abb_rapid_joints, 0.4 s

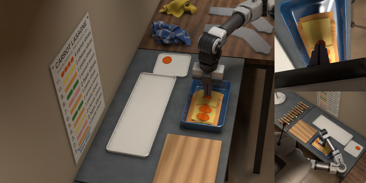R joints 64 85 -93 132 -97 92 -23, 601 10 878, 1 -2 -100, -100 0 -1, 3. Torso joints 650. Base. Camera 403 1284 1980, 27 -72 -64, -96 -28 -9
MoveAbsJ [63.9,84.5,-92.7,131.6,-96.9,92.2,-22.6], vmax, fine, tool0;
g_MoveTo 3.1;
Set_torso [650.3];
Set_base [0.0,0.0,0.0];

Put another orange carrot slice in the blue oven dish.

MoveAbsJ [63.7,83.5,-95.1,131.3,-99.1,91.0,-22.4], vmax, fine, tool0;
g_MoveTo 2.7;
